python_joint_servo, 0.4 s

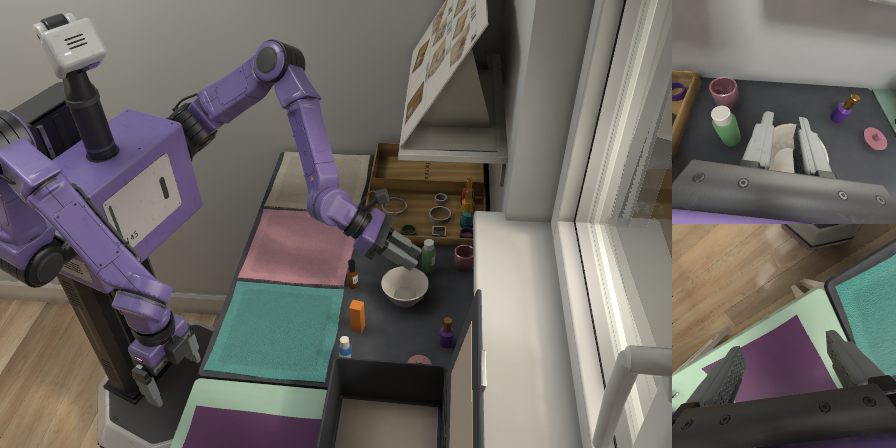R joints 170 -1 -7 119 18 -59 8, 427 -285 889, 0 0 -100, 0 100 0, 94. L joints 132 20 31 102 -116 -53 -51, 673 194 867, 83 17 -53, 20 -98 0, 26. Torso joints 591. Base. Camera 1075 -710 1829, -41 63 -66, 87 49 -7
right.servo_j([2.960, -0.009, -0.117, 2.076, 0.315, -1.036, 0.140])
right.gripper.move(0.094)
left.servo_j([2.312, 0.358, 0.538, 1.780, -2.020, -0.920, -0.886])
left.gripper.move(0.026)
torso.move(0.591)
base.move(0.000, 0.000, 0.000)

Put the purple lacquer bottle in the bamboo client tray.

right.servo_j([2.961, -0.009, -0.117, 2.076, 0.316, -1.037, 0.140])
left.servo_j([2.126, 0.143, 0.624, 1.395, -1.890, -0.792, -1.104])
base.move(0.000, 0.000, 0.001)
